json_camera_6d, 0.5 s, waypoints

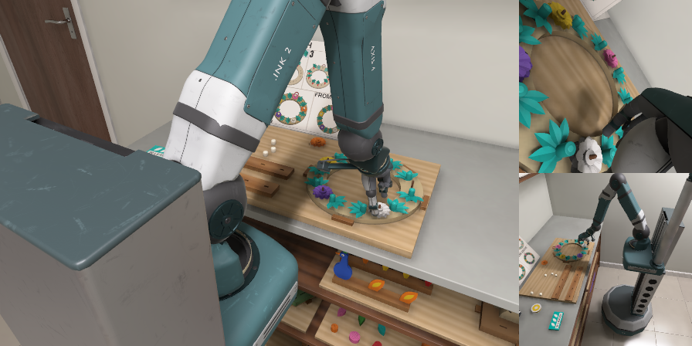R 272 63 843, 23 87 44, 50 -50 71, 37, tips 15 11 124, 15 82 125, 6 43 74. Base. Camera 595, -3 -83 -56
{"arm": {"position": [0.272, 0.063, 0.843], "rotation": [-0.831, -0.057, 0.553, 0.504, -0.497, 0.706], "gripper": 0.037, "thumb": [0.015, 0.011, 0.124], "index": [0.015, 0.082, 0.125], "middle": [0.006, 0.043, 0.074]}, "base": [0.000, 0.000, 0.000]}

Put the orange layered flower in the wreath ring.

{"arm": {"position": [0.249, -0.007, 0.908], "rotation": [-0.870, -0.113, 0.481, 0.465, -0.514, 0.721], "gripper": 0.036, "thumb": [0.015, 0.011, 0.124], "index": [0.015, 0.082, 0.125], "middle": [0.007, 0.043, 0.074]}, "base": [0.000, 0.000, 0.000]}
